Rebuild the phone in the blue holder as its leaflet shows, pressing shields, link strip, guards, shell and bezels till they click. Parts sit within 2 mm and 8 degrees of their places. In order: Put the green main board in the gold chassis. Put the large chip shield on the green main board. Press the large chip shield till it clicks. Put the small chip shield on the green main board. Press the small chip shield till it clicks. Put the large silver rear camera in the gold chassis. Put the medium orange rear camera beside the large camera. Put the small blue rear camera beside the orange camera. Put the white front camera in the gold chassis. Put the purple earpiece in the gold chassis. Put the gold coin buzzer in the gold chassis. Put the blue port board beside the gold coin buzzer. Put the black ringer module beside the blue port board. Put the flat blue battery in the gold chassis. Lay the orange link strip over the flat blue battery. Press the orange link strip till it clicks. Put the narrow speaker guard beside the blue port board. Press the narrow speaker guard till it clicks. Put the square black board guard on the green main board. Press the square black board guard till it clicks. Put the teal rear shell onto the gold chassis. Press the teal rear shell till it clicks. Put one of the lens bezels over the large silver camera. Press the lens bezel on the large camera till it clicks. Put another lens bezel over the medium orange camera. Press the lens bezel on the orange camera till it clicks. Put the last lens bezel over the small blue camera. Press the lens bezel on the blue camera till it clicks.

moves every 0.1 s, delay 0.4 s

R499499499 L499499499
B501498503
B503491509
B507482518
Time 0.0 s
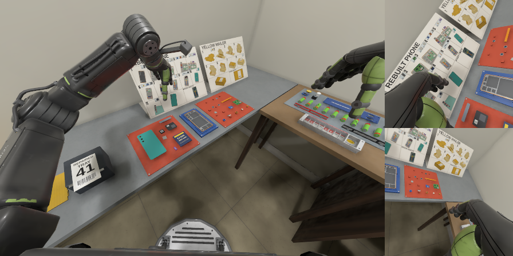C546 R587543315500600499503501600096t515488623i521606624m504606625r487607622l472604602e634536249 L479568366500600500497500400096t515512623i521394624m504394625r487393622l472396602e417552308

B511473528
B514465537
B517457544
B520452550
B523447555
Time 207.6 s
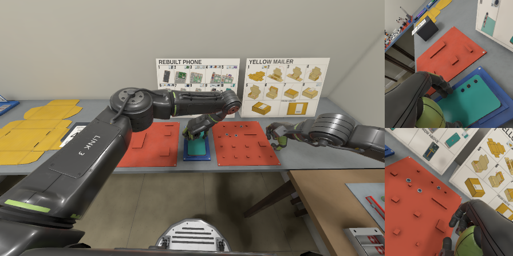C546 R584607329500600499499501600010t517530606i518565607m506543575r490540566l479539559e636548249 L508614343500600499600500500052t515487624i524420626m506420625r490460566l479461559e466551313

L499500499
L499501499
L499505499
L499509499
L499510499e500512499
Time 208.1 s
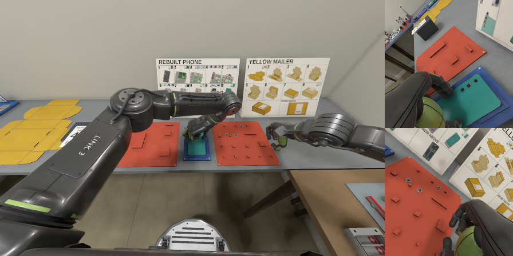C546 R584607329500600499499501600010t517530606i518565607m506543575r490540566l479539559e636548249 L508614342500600500600500500048t515485624i524421625m506421625r490460566l478461560e466552313

L499513499m500499501e502516500
L499515499t500500501i500500501
L499515499t500499501
L499515500499500500500
hold
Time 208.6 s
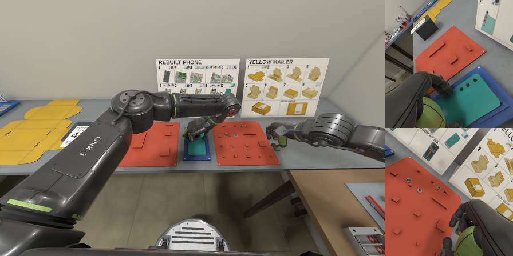C546 R584607329500600500499500600010t517530606i518565607m506543575r490540566l479539559e636548250 L508616343500600501600500500050t515486624i524421625m506421624r490459566l478461560e466555314

Lm501498502
hold
R497500503500501500500 Lt500501501i501497501m501495502
R486503510500503500500 L499509500i501496500
R473506519500506500500 L499502500m501494501
R459509530500509500500e475480561 L499497500t500503500i500496500m500494501e502494500
R449511535501511499500e463481573 L497491499500501500500i500499500m500494501e499489499
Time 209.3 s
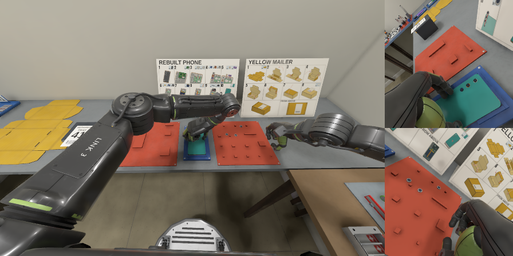C546 R584607329500600500499500600010t517530606i518565607m506543575r490540566l479539559e636548251 L508616344500600501600500500049t515486624i523421625m506422625r490459566l478461560e466555314

R444511536502512499500e453488573 L486487496500508500500i499501500m500498500e484486503
R445510535502512500500 L473487493500516500500m500502499e466477504
R454508528501510500500 L458491490500525500500m500503499e453464502
R465506521501507500500 L447494488500531500500e441462497
R481503511501504500500 L443497486500533500500e433471491
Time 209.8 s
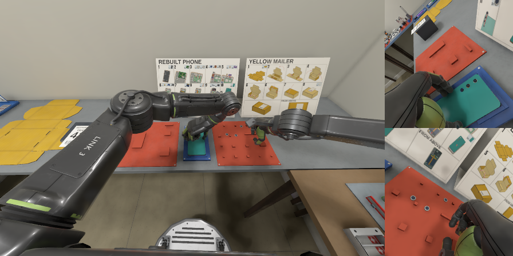C546 R565612342501600500514500599010t517530606i518565607m506543575r490540566l479539559e620540281 L507613342500600500600500498056t515488625i524417626m507415626r490459566l478461560e463551313

L443498486500534500500m500501500e429482485
L444497486499534500500e425488477
L443497486499534500500e420496467
L442496486500534500500
L442495487500534501500
